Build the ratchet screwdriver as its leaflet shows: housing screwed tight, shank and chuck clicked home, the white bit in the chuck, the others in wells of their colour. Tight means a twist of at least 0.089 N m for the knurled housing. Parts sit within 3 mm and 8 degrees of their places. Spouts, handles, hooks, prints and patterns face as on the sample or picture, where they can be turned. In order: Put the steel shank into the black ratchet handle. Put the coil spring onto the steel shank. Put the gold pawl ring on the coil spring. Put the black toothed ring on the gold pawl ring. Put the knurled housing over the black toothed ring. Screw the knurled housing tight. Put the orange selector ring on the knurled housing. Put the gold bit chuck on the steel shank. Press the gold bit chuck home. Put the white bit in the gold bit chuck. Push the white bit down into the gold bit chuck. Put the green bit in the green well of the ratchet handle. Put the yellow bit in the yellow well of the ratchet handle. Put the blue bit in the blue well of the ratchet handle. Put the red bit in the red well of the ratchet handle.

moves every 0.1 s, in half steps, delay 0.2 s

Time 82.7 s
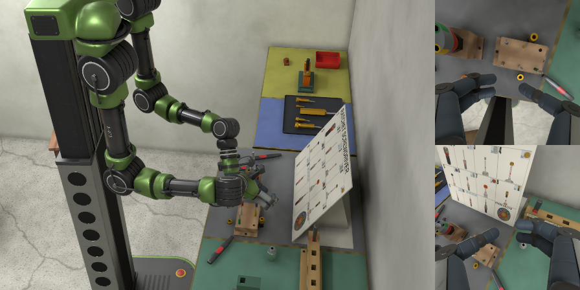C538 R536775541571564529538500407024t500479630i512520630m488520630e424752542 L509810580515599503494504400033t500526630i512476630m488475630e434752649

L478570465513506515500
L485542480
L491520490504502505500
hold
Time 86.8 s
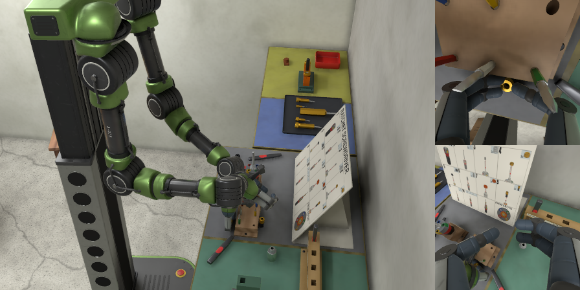C538 R535775541571564529538500407024t500479630i512520630m488520630e424752542 L504837571502599516487516402011t500515628i512487631m488486631e447749635

L496494501
hold
L498498501
hold
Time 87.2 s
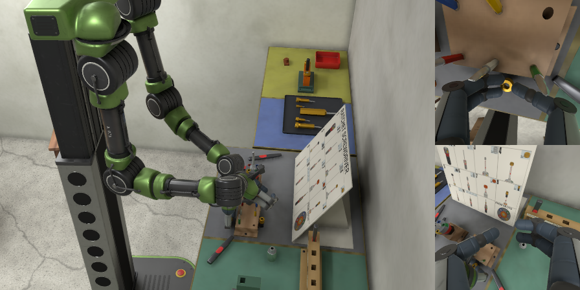C538 R535775541571564529538500407024t500479630i512520630m488520630e424752542 L504834571502599516487516402011t500515628i512487631m488486631e446749636

L499496504
L499484515496498495500
L496468528492496488500
L493444551485492480500
L492424568481490474500
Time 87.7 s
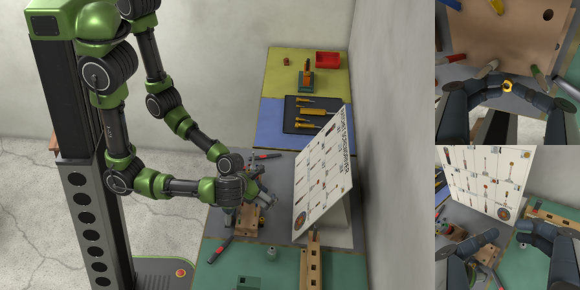C538 R535775541571564529538500407024t500479630i512520630m488520630e424752542 L504833572503599515488516402011t500515628i512487631m488486631e446749637

L494410582478486471500
L501402588481484473500
L511398587486484477500
L523398585493484485500
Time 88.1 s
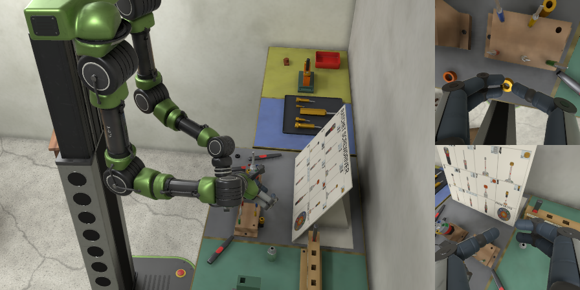C538 R535775541571564529538500407024t500479630i512520630m488520630e424752542 L504822581516599506495507400011t500515628i512487631m488486631e433752649

L539400582501486496500t500499500i500503497m500503497
L550404578508486504500
L563406574517486514500
L574406573524486522500
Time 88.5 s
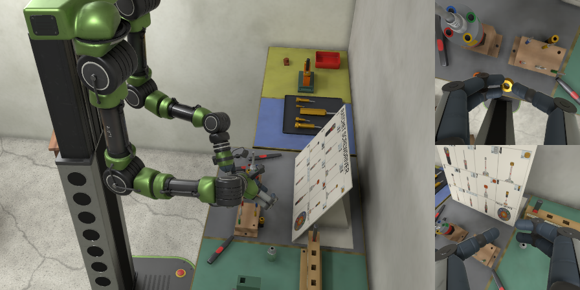C538 R535775541571564529538500407024t500479630i512520630m488520630e424752542 L508806595522597503503503400011t500515629i512487631m488486631e422751657

L579410571527486527500
L578416566528486529500
L566434555525488526500
L549456541519490521500
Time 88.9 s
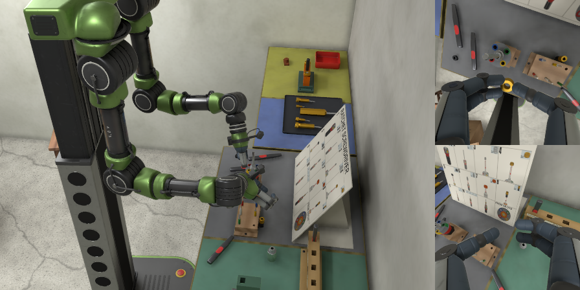C538 R535775541571564529538500407024t500479630i512520630m488520630e424752542 L519792606511598515510514401012t500516629i512487630m488486630e432752651

L530486528
L516506516507496508500
L505514509
L501510504503500501500
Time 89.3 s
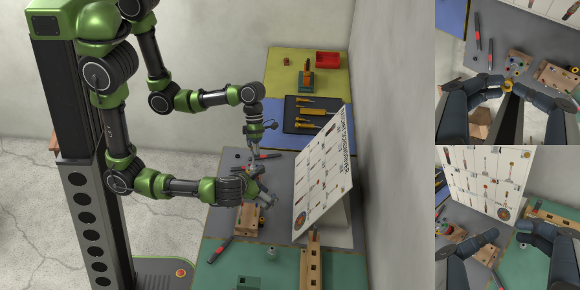C538 R536776541571564529538500407024t500479630i512520630m488520630e424752542 L527786612499597525512525404012t500516629i512487630m488486630e446750645

hold
hold
hold
L498504501t500497499i500502499m500502499
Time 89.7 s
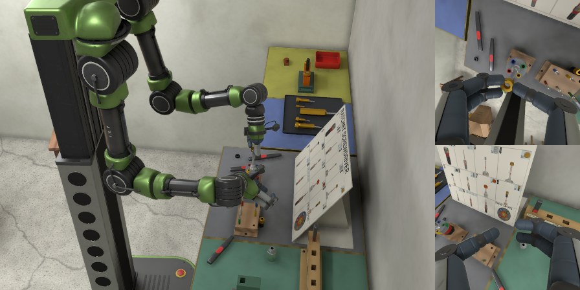C538 R535775541571564529538500407024t500479630i512520630m488520630e423752542 L527788613498596527512527404012t500516629i512487630m488486630e448750645

L497512499
L496520499
L496528501
L498540501
L498550501
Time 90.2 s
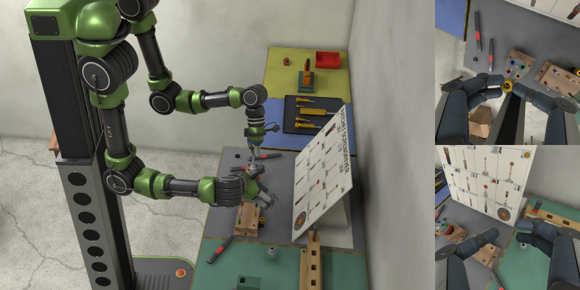C538 R535775541571564529538500407024t500479630i512520630m488520630e423752542 L527789613498596527512527404011t500515629i512487630m488486630e447750645

L498556501
L498556501
L498548501
L498538501
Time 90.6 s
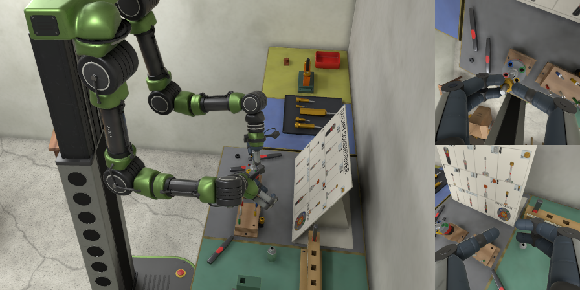C538 R535775541571564529538500407024t500479630i512520630m488520630e423752542 L527797613498596527512527404011t500515629i512487630m488486630e446750645

hold
hold
hold
L498500501
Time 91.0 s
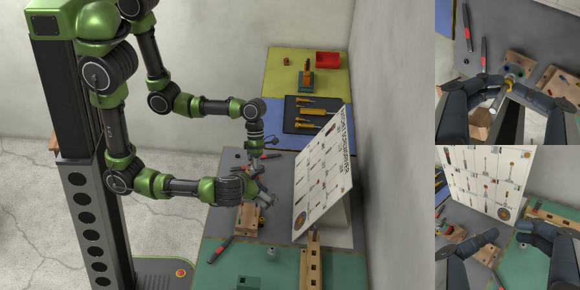C538 R535775541571564529538500407024t500479630i512520630m488520630e423752542 L527803613498596527512527404011t500515629i512487630m488486630e446750646

hold
hold
Lt500499499i500502499m500501499
Lt500501500i500501500m500501500
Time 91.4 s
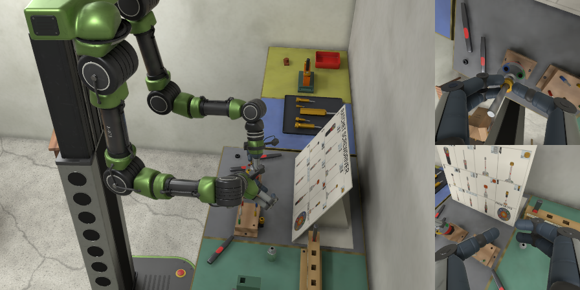C538 R535775541571564529538500407024t500479630i512520630m488520630e423752542 L527804613498596527512527404011t500515629i512487630m488486630e445750646

Lt500502500i500498500m500498500
Lt500503500i500497500m500497500
Lt500504500i500495500m500495500
Lt500508500i500491500m500492500
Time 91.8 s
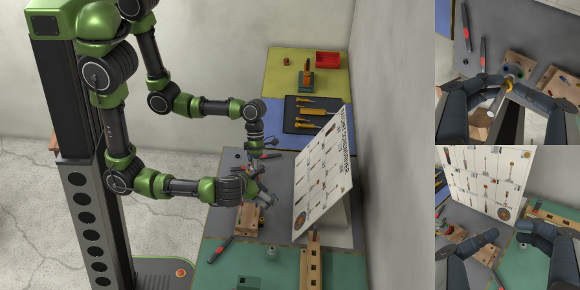C538 R535775541571564529538500407024t500479630i512520630m488520630e424752542 L527804613498596527512527404014t500516629i512486631m488485630e445750646

Lt500508500i500491500m500493500
Lm500495500
hold
hold
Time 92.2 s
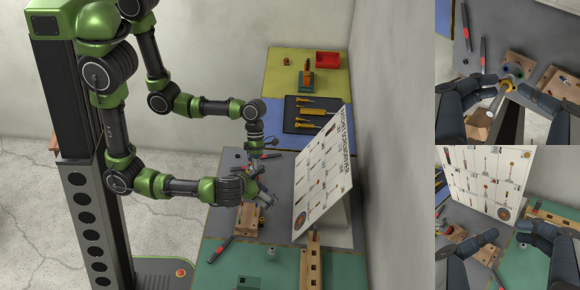C538 R535775541571564529538500407024t500479630i512520630m488520630e424752542 L527804613498596527512527404030t500524629i512477631m488477630e445750646

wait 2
L499480503
L499456503
L498426501
L494410502499500498500
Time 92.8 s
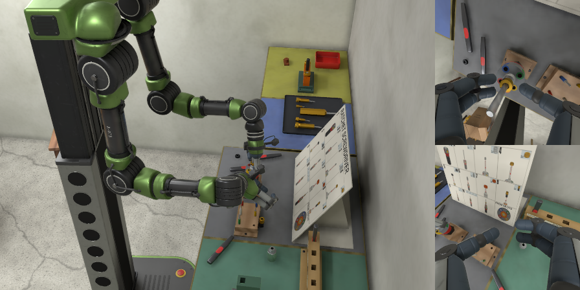C538 R535775541571564529538500407024t500479630i512520630m488520630e423752542 L527804613498596527512527404033t500526629i512475631m488476630e445750646

L482420510496496493500
L465444522494492487500
L443486539489488478500
L427518553486482471500
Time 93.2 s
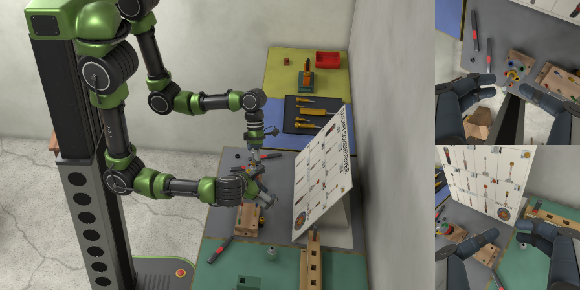C538 R535775541571564529538500407024t500479630i512520630m488520630e423752542 L527792613499597526513526404033t500526629i512475631m488476630e446750646

L420546565484478469500
L425560574485474473500
L439572585489472478500
L454580592491468486500
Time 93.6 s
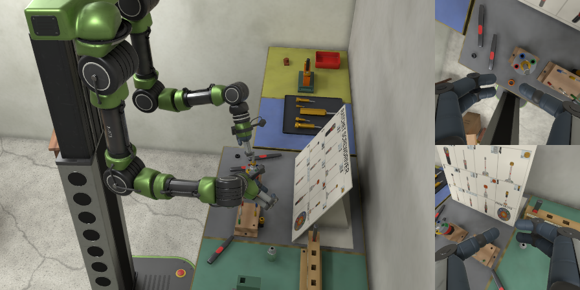C538 R535775541571564529538500407024t500479630i512520630m488520630e423752542 L518792620510597520524517404033t500526629i512475631m488476630e428752652

L464586598493466492500
L473588601493466498500
L480586601494466502500
L490582600496466508500
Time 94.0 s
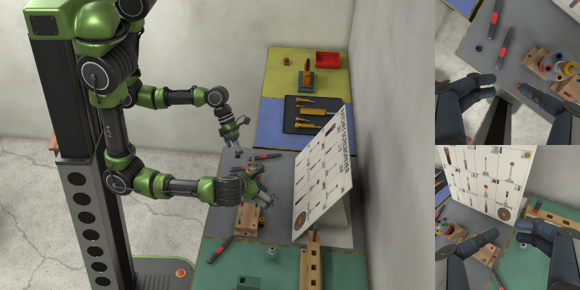C538 R535775541571564529538500407024t500479630i512520630m488520630e424752542 L510804633516597516540508409033t500526629i512475631m488476630e409749655

L502578594496468514500
L516574589495470518500
L528564581495474525500
L534556573496478527500
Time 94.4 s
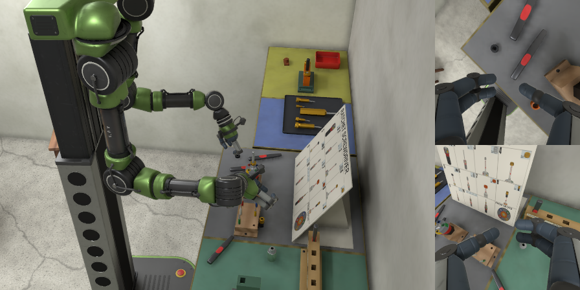C538 R535775541571564529538500407024t500479630i512520630m488520630e424752542 L508817649510598515556507417033t500526629i512475631m488476630e407749650

L534542561497482524500
L529530545498488520500
L517516528500492513500
hold
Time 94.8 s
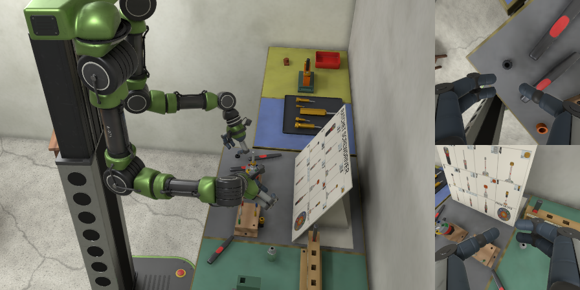C538 R536775541571564529538500407024t500479630i512520630m488520630e424752542 L512827660495599513565513425033t500526629i512475631m488476630e421751649

hold
hold
hold
hold
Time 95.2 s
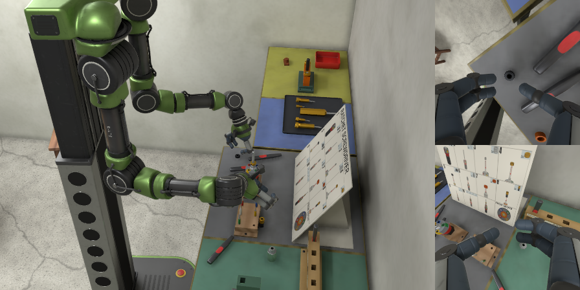C538 R535775541571564529538500407024t500479630i512520630m488520630e424752542 L515829664489599512567516427033t500526629i512475631m488476630e427752651

L499514498
L499528498t500498499i500502499m500502499
L497540499t500500501i500501500m500500501
L498544501500500500500t500498500i500502500m500501500
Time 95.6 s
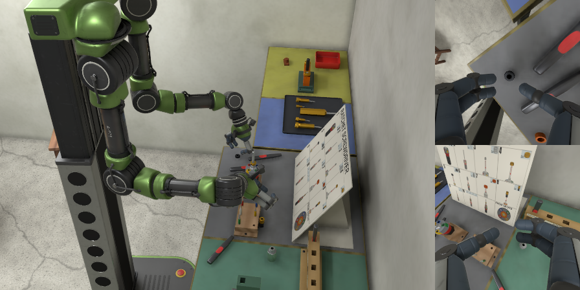C538 R535775541571564529538500407024t500479630i512520630m488520630e424752542 L515830664489599512567516427033t500526629i512475631m488476630e427752651

L497538499t500500501i500500501m500500501
L498530501
L497518499i500499500
hold
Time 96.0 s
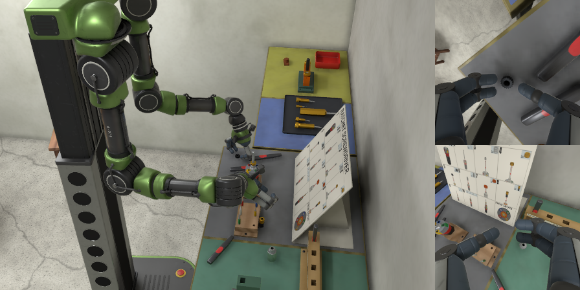C538 R535775541571564529538500407024t500479630i512520630m488520630e424752542 L515837664489599512567517427031t500525629i512477631m488476631e429752651

hold
hold
Lt500498502i500504500m500505500
Lt500497501i500505500
Lt500497501i500505500m500506499
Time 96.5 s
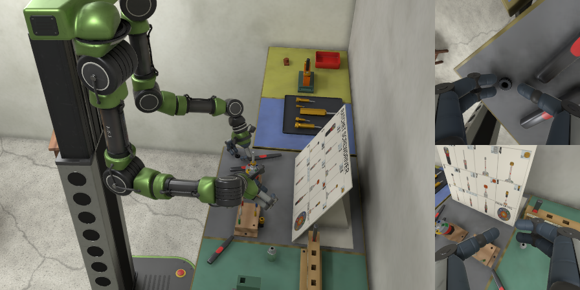C538 R535775541571564529538500407024t500479630i512520630m488520630e424752542 L515838663490599512567516427030t500523628i512476631m488476631e429752651

Lt500496501i500505500m500506500
L495504504t500496501i500505500m500505500
Lt500496501i500505500m500505500
Lt500496501i500505500m500505500
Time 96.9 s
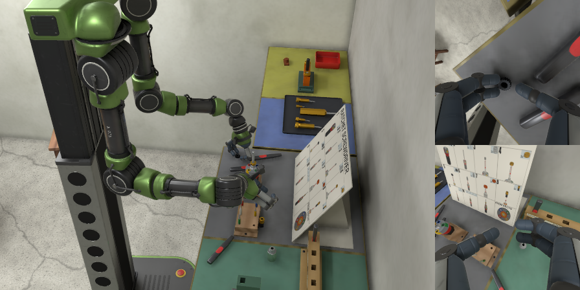C538 R535775541571564529538500407024t500479630i512520630m488520630e424752542 L515838663490599512567516427021t500520628i512481631m488482631e429752651

Lt500496501i500505500m500505500
Lt500501501i500501500m500501500
Lt500499499i500502498m500502498
Lt500498498
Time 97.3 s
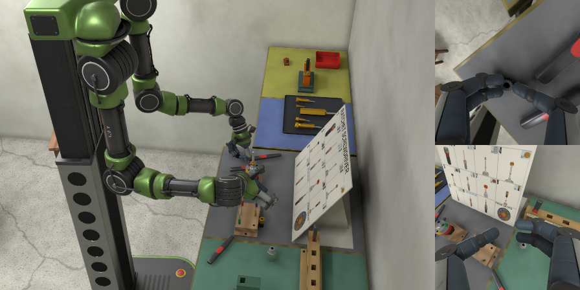C538 R535775541571564529538500407024t500479630i512520630m488520630e424752542 L515838664490599512567516427012t500516629i512486631m488487631e430752651

hold
Lt500497499i500503499m500503499
hold
hold
L496494501
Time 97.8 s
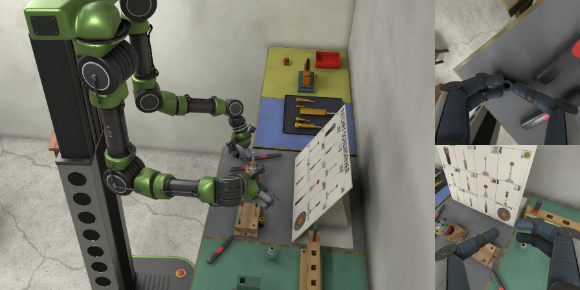C538 R535775541571564529538500407024t500479630i512520630m488520630e424752542 L515838664489599512567516427011t500516628i512486630m488487631e430752651

L496488501
L498480501
L498476501
L497480499
L497486499
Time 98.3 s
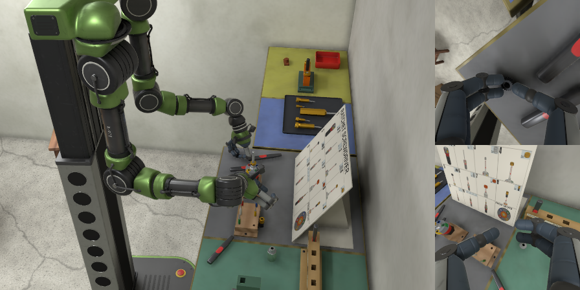C538 R535775541571564529538500407024t500479630i512520630m488520630e424752542 L515837664489599512566517427011t500515628i512486631m488488631e429752651

hold
hold
hold
hold
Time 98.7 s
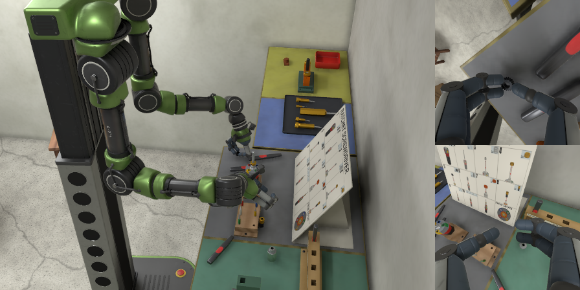C538 R535775541571564529538500407024t500479630i512520630m488520630e424752542 L515834664489599512567516427011t500515628i512486631m488488631e428752651

L488490489500504494500
L478478478502508487500
L465460457503514478500
L460446441504518473500
L460432427504522473500
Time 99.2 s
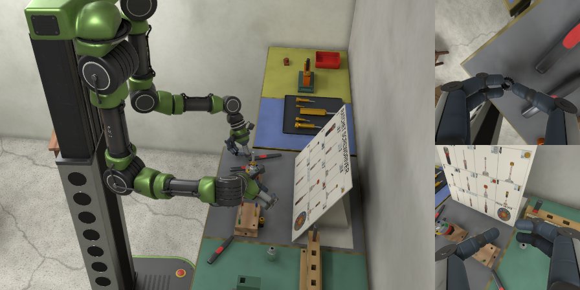C538 R536775541571564529538500407024t500479630i512520630m488520630e424752542 L513833662493599513565514426011t500515628i512486631m488488631e426752650

L466422419505526475500
L478414412504528480500
L490408409504530486500
L504402406504532492500
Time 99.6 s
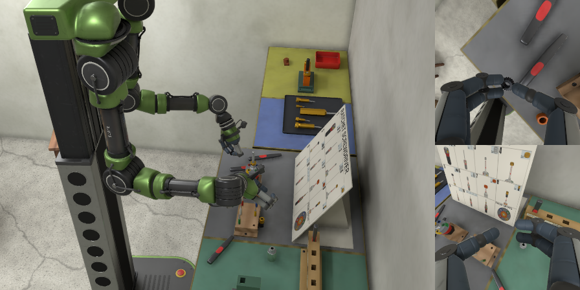C538 R535775541571564529538500407024t500479630i512520630m488520630e424752542 L508822651509598516558508419011t500515628i512486631m488488631e410749649

L511398404506534498500
L522398403506534505500
L528400403507534508500
L540406409509532514500
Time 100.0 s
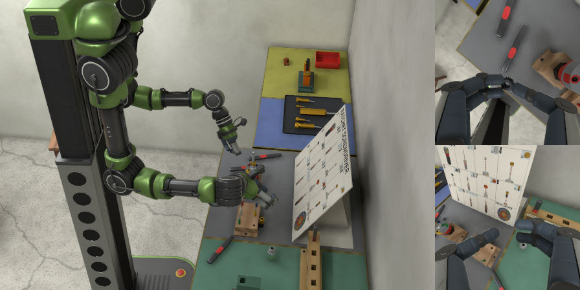C538 R535775541571564529538500407024t500479630i512520630m488520630e424752542 L509807636516597517543508410011t500515628i512486631m488488631e406748654

L551414417511528522500
L565424427514524529500
L572434437515522535500
L566450452514518531500t500499500i500503498m500503498
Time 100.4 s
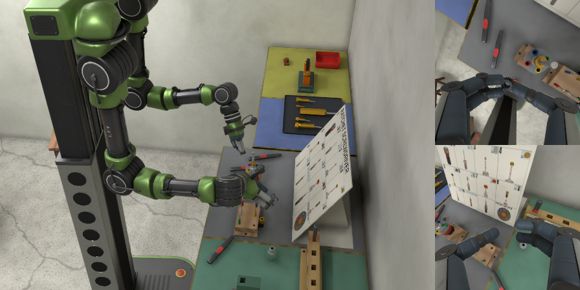C538 R535775541571564529538500407024t500479630i512520630m488520630e424752542 L515793622511597519526516405011t500515628i512486631m488488631e420751654

L552468465512514525500
L531494478507508517500
L515512487
L505516496501502504500
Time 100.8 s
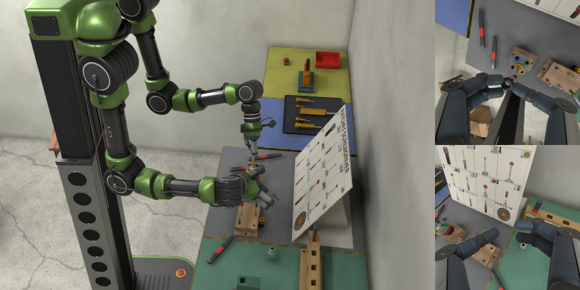C538 R536776541571564529538500407024t500479630i512520630m488520630e424752542 L525786614497596527513527405011t500515629i512486631m488488631e444750646

hold
hold
hold
hold
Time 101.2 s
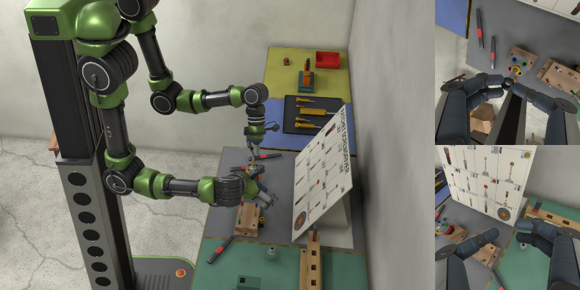C538 R535775541571564529538500407024t500479630i512520630m488520630e423752542 L526788613495596528511528405011t500516629i512486631m488488631e449750644

L498500501
hold
L498506501
L498514501
L498526501
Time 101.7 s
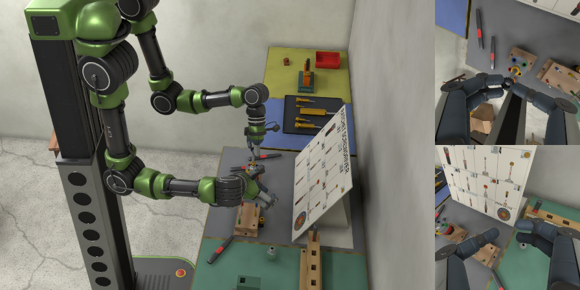C538 R536775541571564529538500407024t500479630i512520630m488520630e423752542 L527788613495596528511528405011t500516629i512486631m488488631e449750644

L498536501
L498550501
L498560501
L498556501
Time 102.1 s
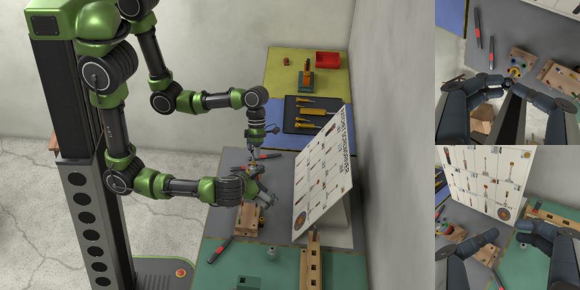C538 R535775541571564529538500407024t500479630i512520630m488520630e423752542 L527791613495596528511528405011t500516629i512486631m488488631e448750645

L498546501
L498528501
hold
hold
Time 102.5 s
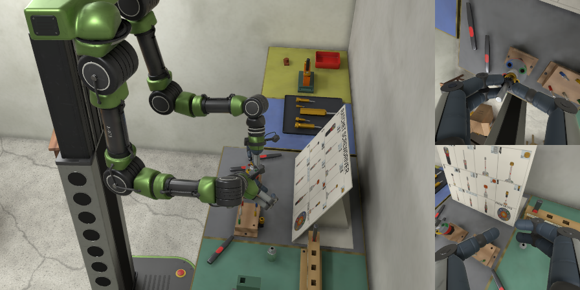C538 R535775541571564529538500407024t500479630i512520630m488520630e423752542 L527800613495596528511528405011t500516629i512486631m488488631e447750645

hold
Li500502499m500502499
Lt500499500i500501500m500501500
Lt500501500i500499500m500499500
Lt500502500i500498500m500498500
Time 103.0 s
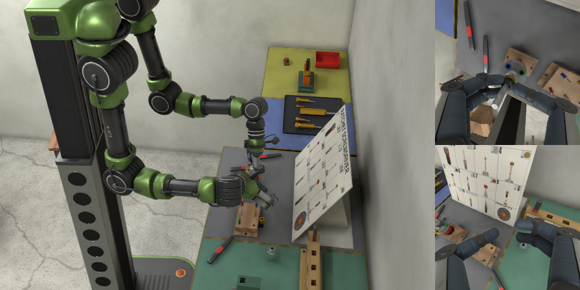C538 R535775541571564529538500407024t500479630i512520630m488520630e423752542 L527802613495596528511528405011t500516629i512486631m488488631e447750645

Lt500504500i500496500m500496500
Lt500505500i500495500m500495500
Lt500507501i500492500m500490500
hold
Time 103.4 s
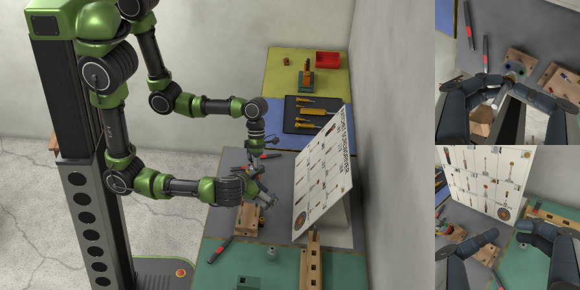C538 R535775541571564529538500407024t500479630i512520630m488520630e424752542 L527802613495596528511528405015t500518629i512484631m488486631e447750645

hold
Lt500502500
hold
hold
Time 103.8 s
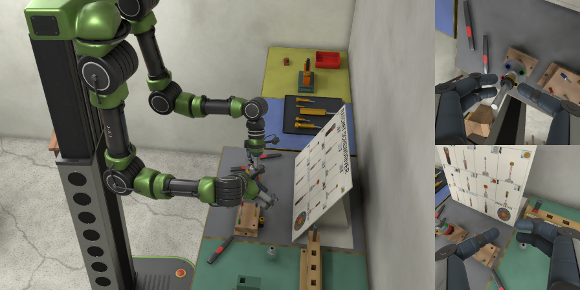C538 R535775541571564529538500407024t500479630i512520630m488520630e423752542 L527802613495596528511528405030t500524630i512477631m488477631e447750645

hold
Rt500498502i500502503m500502503
Rt500486511i500514511m500513511
Rt500466517i500533517m500533517
Rt500455513i500541514m500542514
Rt500462505i500536506m500536506
hold
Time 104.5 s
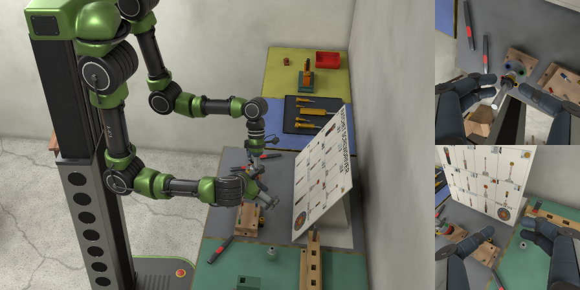C538 R535775541571564529538500407052t500465641i512534642m488533642e423752542 L527802613495596528511528405031t500525630i512476631m488476631e447750645

Rt500490498i500513498m500513498
hold
Rm500504499
R499508498499502503500t500508500i500492500m500491500 L498488501
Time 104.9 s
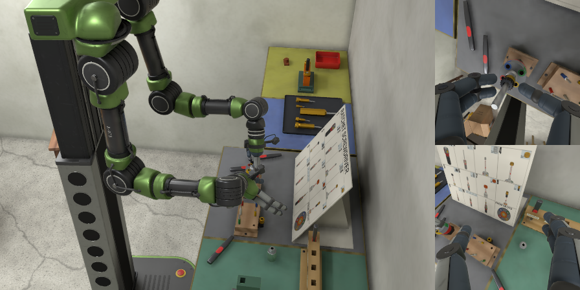C538 R535775541571564529538500407126t500427646i512570648m488570648e423752542 L527802613495596528511528405031t500525630i512476631m488476631e447750645

R500526494494504508500t500512500i500489500m500488500 L498470501
R503552489491508518500t500512500i500489500m500489500 L498444501
R505576482488514527500t500511499i500490499m500490499 L496418501
R505592477486516534500t500511499i500490499m500490499 L490418507498500494500
